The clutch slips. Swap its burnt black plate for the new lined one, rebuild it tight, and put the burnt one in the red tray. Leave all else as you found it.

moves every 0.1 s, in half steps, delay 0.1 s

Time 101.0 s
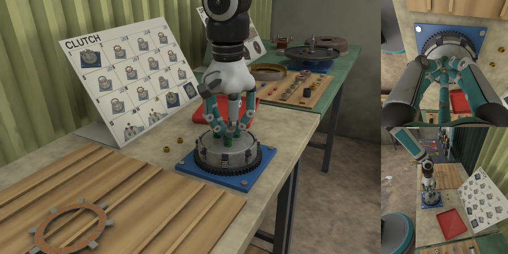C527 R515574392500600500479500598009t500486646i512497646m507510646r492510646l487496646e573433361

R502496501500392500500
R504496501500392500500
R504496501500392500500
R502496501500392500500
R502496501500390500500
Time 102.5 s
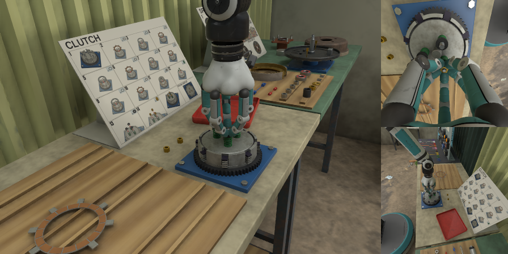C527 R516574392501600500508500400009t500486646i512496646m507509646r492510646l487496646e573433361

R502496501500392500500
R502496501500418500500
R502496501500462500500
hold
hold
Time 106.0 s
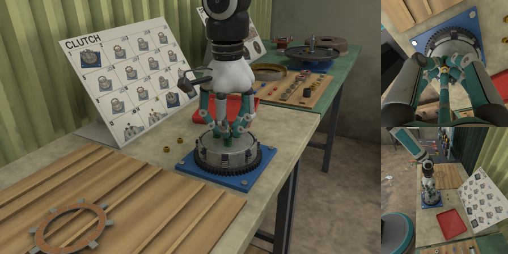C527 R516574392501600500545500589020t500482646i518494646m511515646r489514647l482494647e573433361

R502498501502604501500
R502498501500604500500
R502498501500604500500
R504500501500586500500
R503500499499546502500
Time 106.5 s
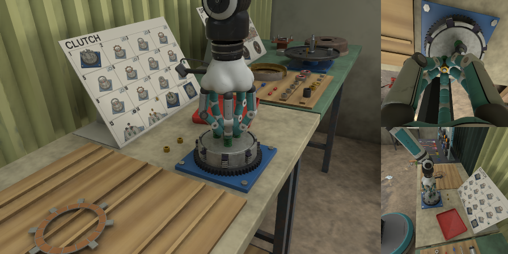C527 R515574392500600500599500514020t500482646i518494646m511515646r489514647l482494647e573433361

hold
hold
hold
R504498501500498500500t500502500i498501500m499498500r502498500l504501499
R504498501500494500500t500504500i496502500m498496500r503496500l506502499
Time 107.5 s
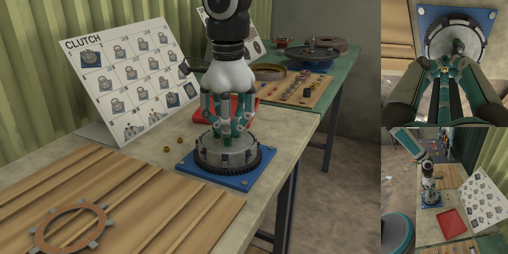C527 R516574392500600500599500516013t500486647i513496647m508512648r491512647l486495647e573433361

R504498501500402500500t500510494i487504492m492488491r511487491l516506491
R504498501500392500500t500514491i483505488m489485487r513483487l519507487
R502498501500390500500t500513492m489486489r512484488
R502496501500392500500i484505489
R502496501500392500500
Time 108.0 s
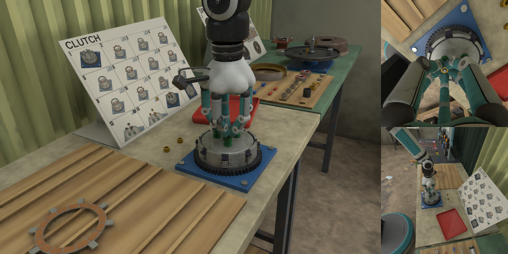C527 R516574392500600500547500589010t500488646i512496646m508510646r492511647l488495646e573433361

R502496501500392500500
R502496501500392500500
R502496501500390500500
R502496501500390500500l517508488
R502496501498392499500
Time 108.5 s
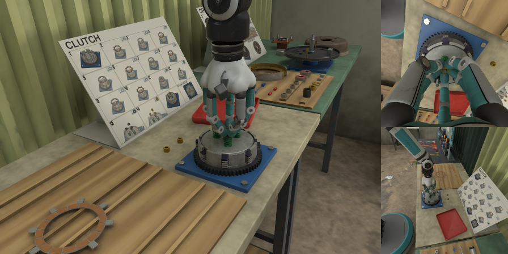C527 R516574392500600501450500587010t500488646i512496646m508510646r492511647l488495646e573433361

R502496501498392499500
R502496501500392500500
R502496501499392502500
R502496501500390500500
R502496501500390500500
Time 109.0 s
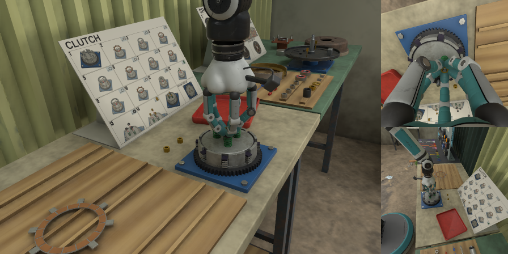C527 R516574392500600500400500506010t500488646i512496646m508510646r493511647l488496646e573433361

R502496501500392500500
R502496501500392500500
R502496501500392500500
R502496501500392500500i485504490r510483488l517509488
R502496501500392500500
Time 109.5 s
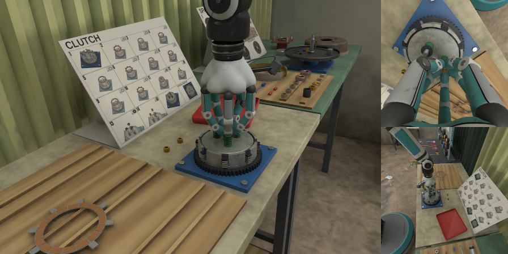C527 R516574392500600500441500419010t500488646i512496646m508510646r493511647l488496646e573433361

R502496501500390500500
R503496499500390500500
R503496499500392500500
R504496501500392500500
R504496501500392500500
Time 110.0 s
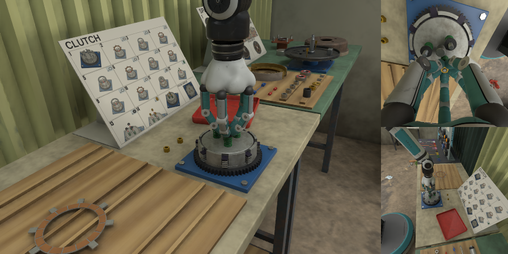C527 R515574392500600500537500407010t500488646i512496646m508510646r492511647l488496646e573433361

R504496501500418500500
R504496501500462500500i485505491m488487489
hold
hold
Rt500508495i489503494m492491493r508488492l513506492
R502496501500504500500t500502499i497501498m498497498r502496498l504502498
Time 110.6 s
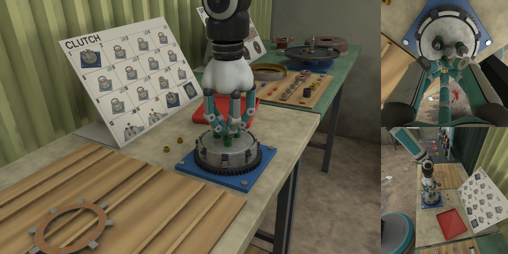C527 R515574392500600500575500434010t500488646i512496646m508510646r492511647l488496646e573433361

R502496501500510500500t500499500i501500500m500501500r500501500l499500500
R502498501500516500500
R504498501500532500500i501500499m500501499r500500499
R504498501500550500500t500499499r499500499l500500499
R502498501500574500500t500497499i503499499m502503499r498502499l497499499
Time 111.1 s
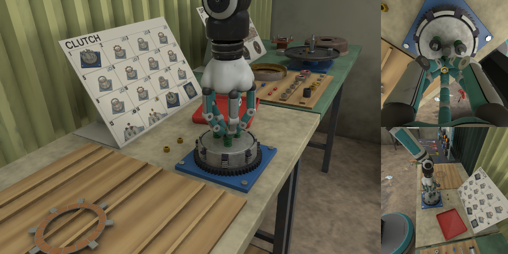C527 R516574392500600500565500424014t500486647i514496646m509512647r491513647l486496647e573433361

R502498501500594500500t500496500i503499500m502503500r497502500
R503498499502602501500t500497500r498502500
R503498499502604501500
R502498501500606500500i501500501
R502498501500606500500t500500501
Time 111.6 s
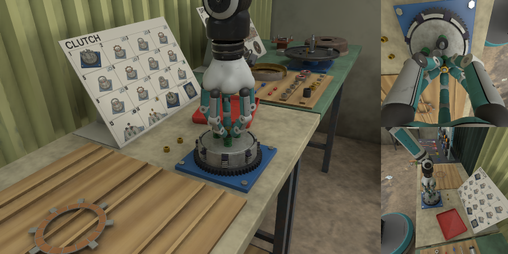C527 R516573392500600501488501401021t500482646i516495645m511515646r489515647l483495646e573432361

R502498501500604500500
R502498501499604502500
R504498501499606502500
R504498501500606500500i500499500m500500501
R502498501500604500500
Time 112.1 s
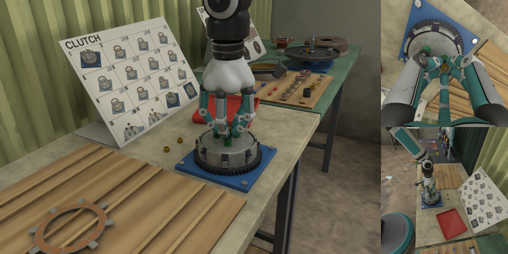C527 R516573392500600500411500454021t500482647i517495646m511515646r489515647l483495646e573432361

R502500501500604500500
R502500501500604500500
R502498501500604500500
R502498501499606502500
R502498501499606502500
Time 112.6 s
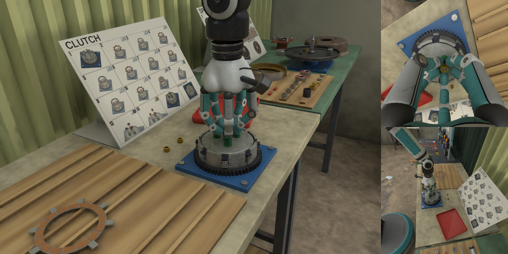C527 R516574392501600500412500547021t500482647i517494646m511515647r489515647l483495646e573433361

R504498501500604500500
R504498499500604500500
R503498499500606500500
R502498501500606500500
R502498501500604500500
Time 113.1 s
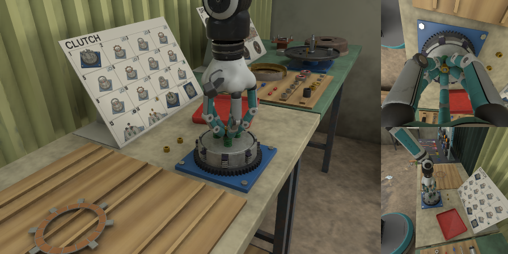C527 R516573392500600500489500599021t500482647i517494646m511515647r489515647l483495646e573433361

R502498501499604502500
R502498501501604503500
R504498501500606500500
R502498501500606500500
R502498501500604500500
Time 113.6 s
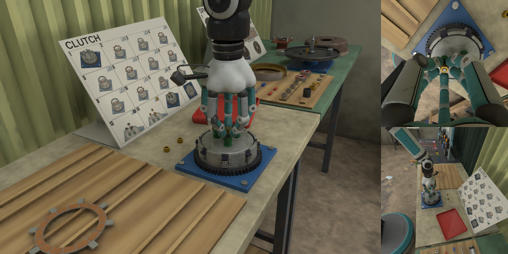C527 R516573392500600500575500566021t500482647i517494646m511515647r489515647l483495646e573433361

R503498499500604500500
R502498501500586500500
R502498501500546500500
hold
hold
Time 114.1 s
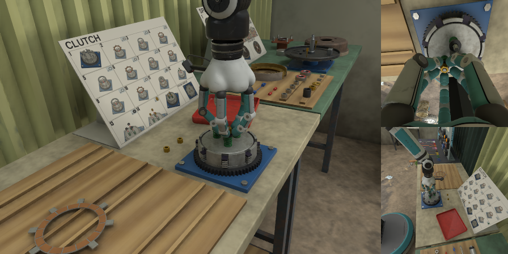C527 R515573392500600500600500494021t500482647i517494646m511515647r489515647l483495646e573433361

R504498501500496500500t500502500i499501500m499498500r501499500
R504498501500494500500t500506500i496502500m497495500r503496500l504501501
R502500501500490500500m496495499
R502500501500480500500t500506500i495502500m496495500r503496500l505501500
R503498499500462500500t500500499i495501500m499499499r504496500l506502499
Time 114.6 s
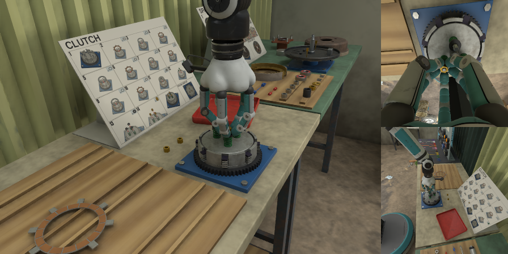C527 R516573393500600500600500497014t500486647i515495647m509512647r491512647l485496647e573433361

R504498499499442502500t500502499i499500500m499498499r501499499l503501499
R504500501499418502500t500508496i493502496m494492495r506493495l508503496
R502498501500400500500t500513493i486504490m490486490r509489490l513505491
R502498501500394500500t500516491i482506487m488483487r512485488l518507488
R502498501500392500500i483506488
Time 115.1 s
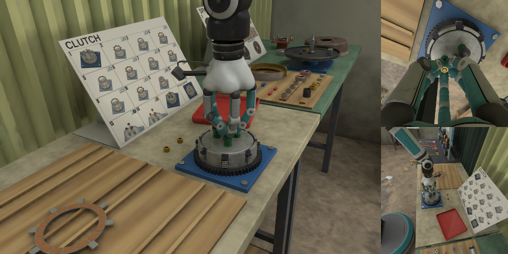C527 R516574392500600500583500555010t500488647i513496647m508511647r492510647l488496647e573433361

R504496501500392500500t500514492i484505489l516506489
R504496501500390500500i484505490
R504496501500390500500m487485488
R504496501500392500500
R501496503500392500500
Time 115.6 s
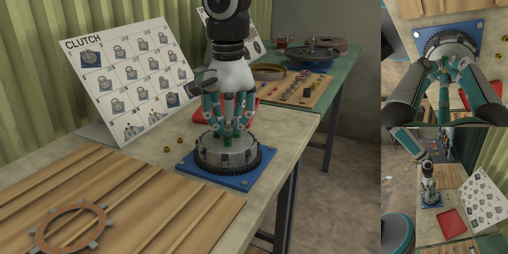C527 R516574392500600500498500600009t500488647i512496646m509510647r491510646l488496646e573433361

R501496503500392500500r513487489
R502496501500392500500
R502496501500392500500
R502496501500390500500
R502496501500390500500
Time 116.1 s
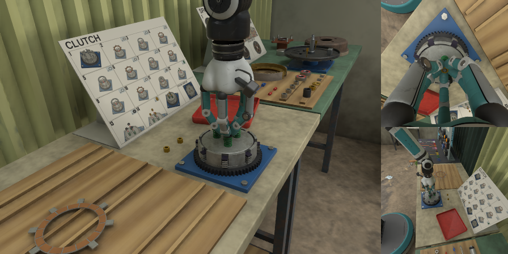C527 R516574392500600500415500553009t500489647i512496646m508510647r491510646l488496646e573433361

R502496501500392500500
R502496501500392500500
R502496501500392500500m486485488r514487489l516507490
R502496501500392500500
R502496501500390500500
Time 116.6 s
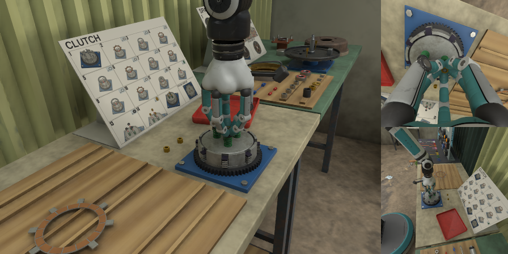C527 R516574392500600500410500457009t500489647i512496646m508510647r491510646l488496646e573432361

R502496501500390500500
R503496499500392500500
R503496499500392500500
R503496499500392500500
R503496499500390500500t500513493m485485487r515487488l516507489
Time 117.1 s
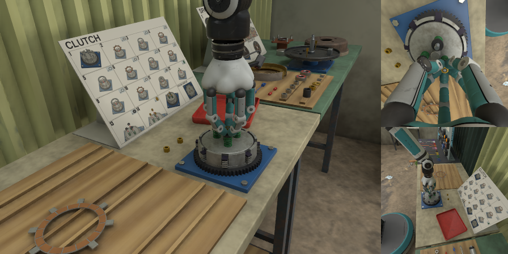C527 R516573393500600500488500401010t500489647i512496646m508510647r491510646l488497646e573432361

R503496499500390500500
R504496499500392500500
R504496499500420500500
R504496499500462500500
hold
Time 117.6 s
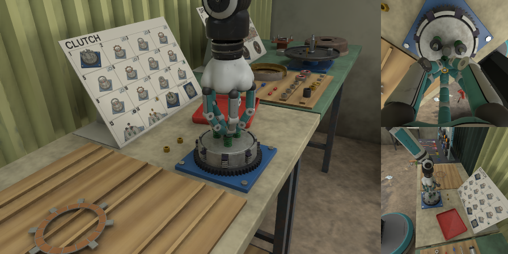C527 R515573392500600500572500431010t500488647i512496646m508511647r492511646l488497646e573432361

hold
R504498499500504500500t500509495i489504493m489489491r511491492l511505493
R504498499500506500500t500503499i497501498m497497498r503497498l503501498
R504496499500510500500t500499500i501500500m500501500r499500500l499500500
R504498501500516500500r500501500
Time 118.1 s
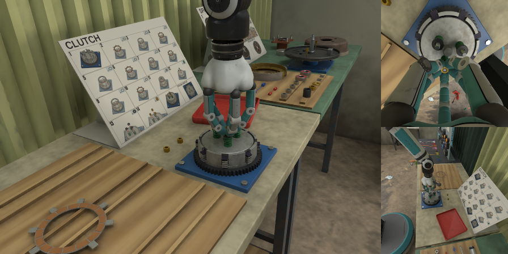C527 R515573392500600500574500433011t500488647i513496646m509511647r492511647l488496647e573432361

R504498501500532500500m500501500r500501500
R504498501500552500500t500500499i501500499l500500499
R503498499500576500500t500497499i503499499m502503499r498503499l497499499
R503498499500596500500t500494499i506499500m502503499r497504499l495498499
R502498501500606500500r498503500
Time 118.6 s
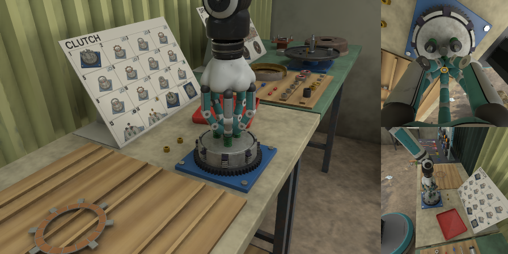C527 R516573392500600500543500410015t500485647i515495646m510513647r491513647l485496646e573432361

R502498501500608500500i502499501l498499501
R502498501500608500500t500501500r500500501
R502498501499608502500t500501500i498500500
R502498501499608502500
R504498501500608500500
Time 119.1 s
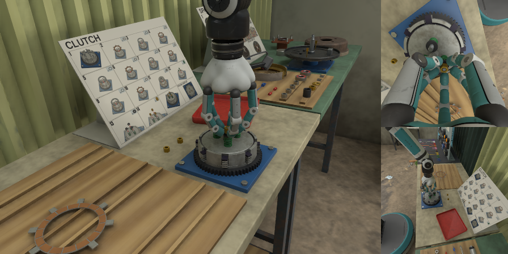C527 R516573392500600500448500414022t500481647i518494647m511515647r489516647l482495647e573432361

R502498501500608500500m499500500
R502498501500608500500
R502498501500608500500
R502498501500608500500
R502500501500608500500
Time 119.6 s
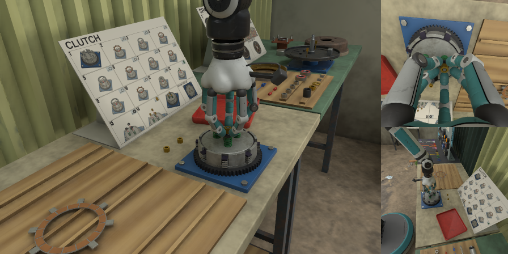C527 R516573392500600500400500497022t500481647i517494646m511515647r489515647l482495647e573432361

R504500501500608500500
R504498501500606500500
R502498501499606502500
R502498501499608502500
R502498501500608500500
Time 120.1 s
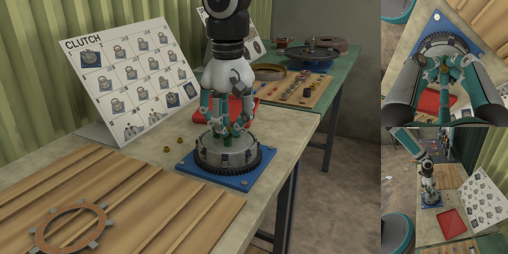C527 R516573392500600500442500582022t500481647i517494646m511515647r489515647l482495647e573432361

R502498501500608500500
R502498501500608500500
R504498499500608500500
R504498501500608500500
R502498501500608500500
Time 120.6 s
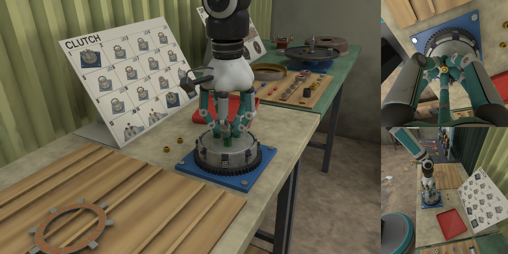C527 R516573392500600500537500593022t500481647i517494646m511515647r489515647l482495647e573432361

R502498501500608500500
R503498499502608501500
R502498501502608501500
R502498501499580502500
R502498501499538502500
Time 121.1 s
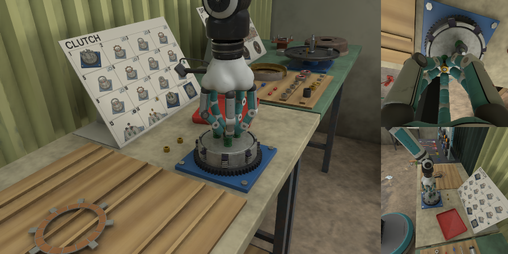C527 R516573392500600500598500519022t500481647i517494646m511515647r489515647l482495647e573432361

hold
hold
Rm500499500r501499500l501500500
R504500501500496500500t500504500i497501501m498497500r503496500l504501500
R504500501500494500500t500505500i496501501m497496500r504495500l506501500
